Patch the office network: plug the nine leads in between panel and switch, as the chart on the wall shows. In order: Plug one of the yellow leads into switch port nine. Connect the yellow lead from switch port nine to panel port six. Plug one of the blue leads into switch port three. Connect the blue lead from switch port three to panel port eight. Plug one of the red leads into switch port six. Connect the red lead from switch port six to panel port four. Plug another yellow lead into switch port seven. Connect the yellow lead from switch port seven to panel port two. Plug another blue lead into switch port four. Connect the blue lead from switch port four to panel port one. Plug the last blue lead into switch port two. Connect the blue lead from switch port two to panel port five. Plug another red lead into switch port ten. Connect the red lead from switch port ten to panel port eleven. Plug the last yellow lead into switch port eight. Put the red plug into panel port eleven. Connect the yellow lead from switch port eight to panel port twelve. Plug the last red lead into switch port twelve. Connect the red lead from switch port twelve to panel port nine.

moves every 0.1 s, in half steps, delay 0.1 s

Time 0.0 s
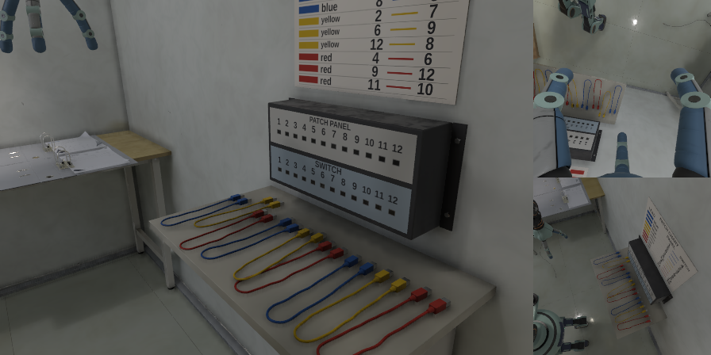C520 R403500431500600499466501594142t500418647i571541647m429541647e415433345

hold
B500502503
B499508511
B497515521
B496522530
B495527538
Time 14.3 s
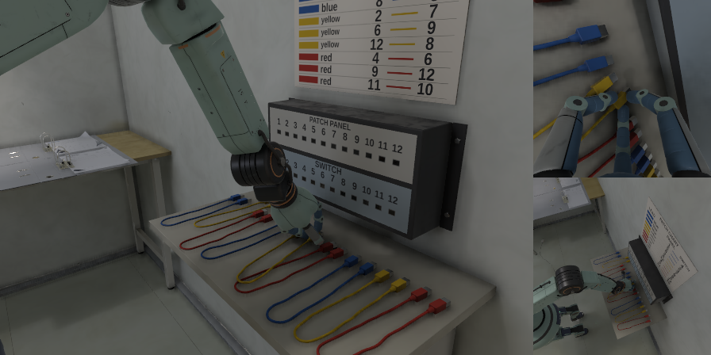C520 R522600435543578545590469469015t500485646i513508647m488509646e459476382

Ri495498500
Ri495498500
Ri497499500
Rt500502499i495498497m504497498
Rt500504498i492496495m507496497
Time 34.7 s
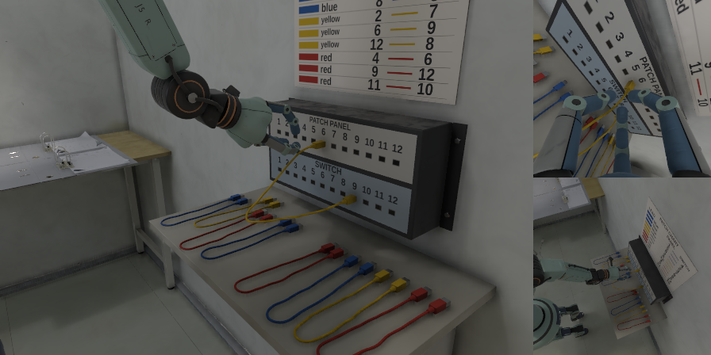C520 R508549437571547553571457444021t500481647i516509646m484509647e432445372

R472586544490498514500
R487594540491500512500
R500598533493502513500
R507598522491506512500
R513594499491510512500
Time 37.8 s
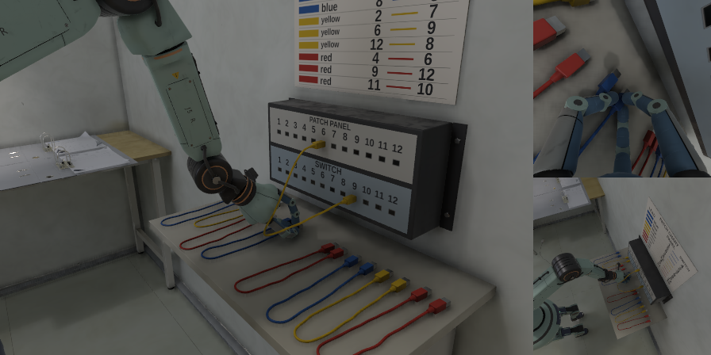C520 R511600447563568538573463443011t500485645i508504647m486510647e449478395

Rt500503499i493496495m507495497
hold
R498504499i492496495m506495497
R497498497t500504499i491495495m507495496
R493486496t500505498m508494495
R489472493t500506497m509494495
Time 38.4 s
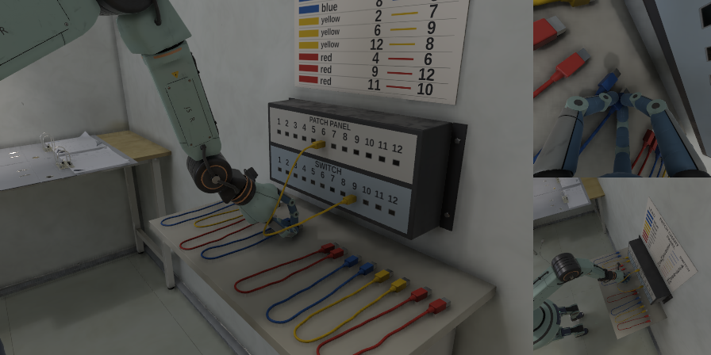C520 R511600447563568537573463443007t500485646i505502645m488508646e448478395

R488460491t500505497i498499498m507495496
R487454488i499499499
R488458491m506494496
R491468494
R497480497
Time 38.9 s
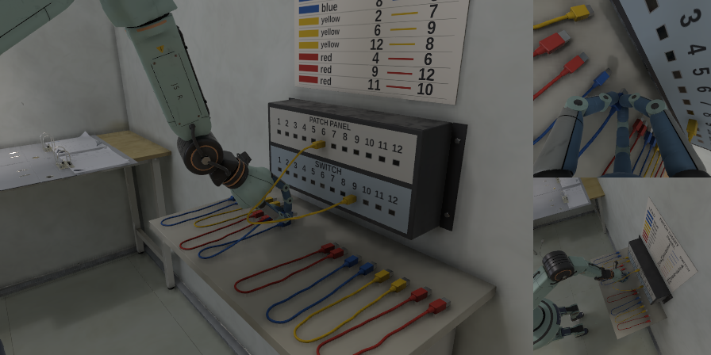C520 R508589444563568538574463443006t500485645i504502644m488508646e445469392

hold
hold
Ri499499500m506493496
hold
R492490506501500496500
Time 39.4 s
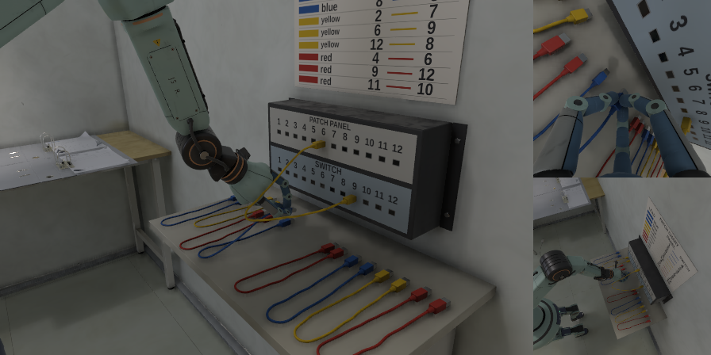C520 R508587444563568537574463443006t500485645i504502645m488508646e444466390

R482474514504498493500
R471458523509498490500
R463446532514496485500t500505498i494498496m507495496
R475450539514496485500
R503466544511498488500
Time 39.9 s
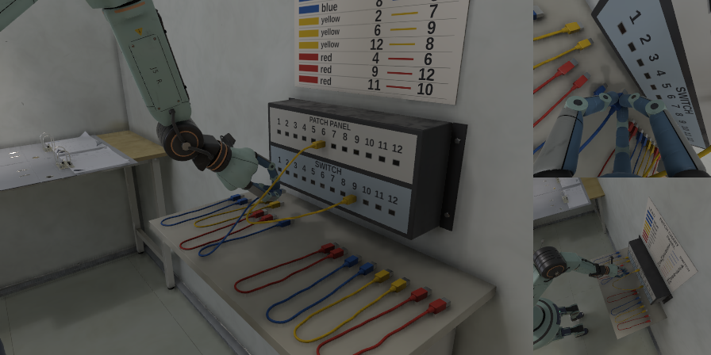C520 R501577450568559544571461442006t500485645i503502644m488508646e438462391

R522482541506498493500i496498497
R530496528i496498498
R523502516
R511502507
hold
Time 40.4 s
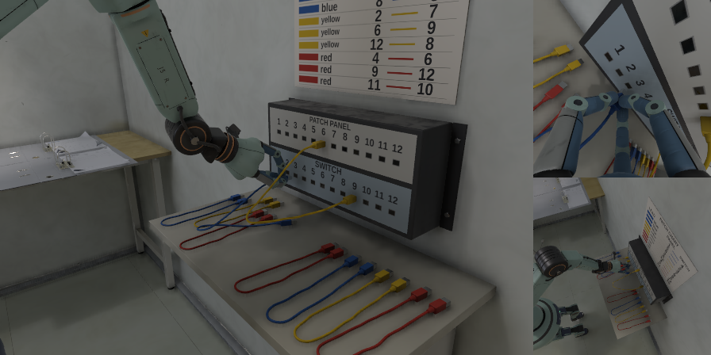C520 R506574458570554547570460441006t500485645i503501644m488508646e438464393

hold
hold
hold
hold
hold
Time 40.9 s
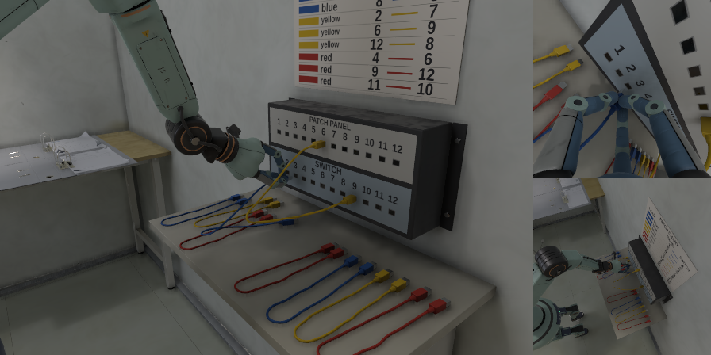C520 R506574458570554547570460441006t500485645i503501644m488508646e438464393

hold
hold
hold
R507500504501498496500
R514500508503494495500
R513500507
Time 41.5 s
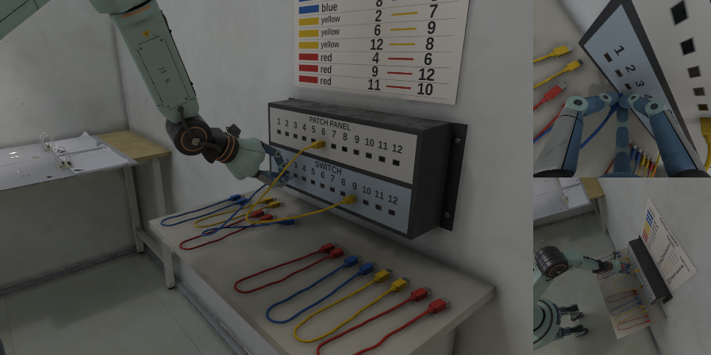C520 R507574459570553547570460441006t500485645i503501644m488508646e439465393

R507500504
R505500503
R505500503
R509498506i497498498
R509498506
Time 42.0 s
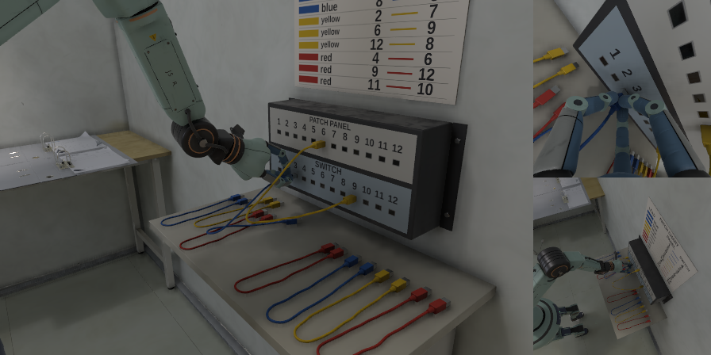C520 R509574460570552549571460442006t500485645i502501644m488508646e440466393

R509500506
R511500507t500506498i497497498m508494496
R509500506t500507497i496497497m509493495
Rt500508496i495496497m510493494
hold
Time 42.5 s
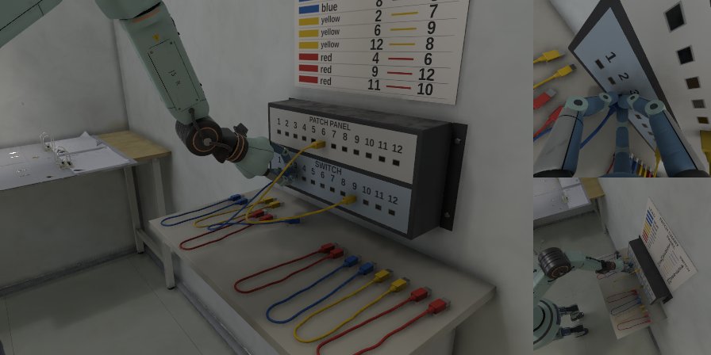C520 R511574461570552549571460442005t500485646i502501643m488507645e441467393

hold
Ri496497497
hold
Rt500507497i497498498m508494496
R502502501t500503499i499499499m503498498
R497502497501500498500t500499500i501500500m499500500
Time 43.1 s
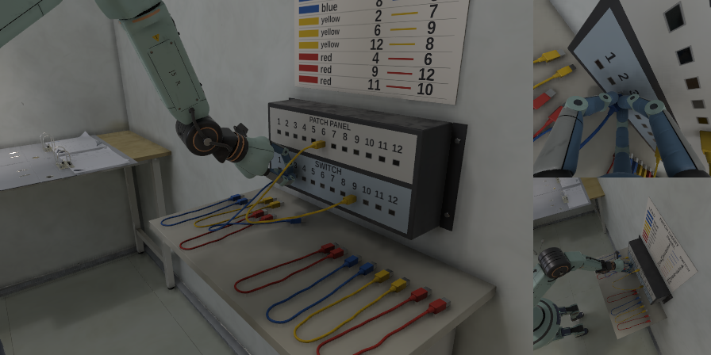C520 R511574461570552549571460442004t500485645i502501643m488507645e441467393

R485506488504500491500t500497500i503501500m497501500
R472510480510500486500t500496500i503502500m497501500
R475506485507500489500
R489502495t500500499m499500500
Rt500501500i509505502
